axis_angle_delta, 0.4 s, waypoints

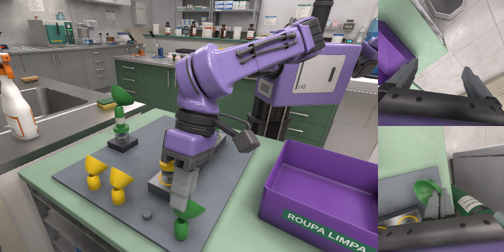R 563 -619 108, 23 -20 -95, 71 -63 31, 7. L 424 18 282, 0 0 -100, 0 100 0, 94. Base. Camera 810 -666 371, -88 19 -44, 20 98 4

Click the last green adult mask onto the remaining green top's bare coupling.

right position: -2.1 1.9 7.6; rotation: 0.00 -0.01 1.00 8.7; gripper: 0.0
left position: 0.0 0.1 0.0
base: 0.0 0.0 0.0
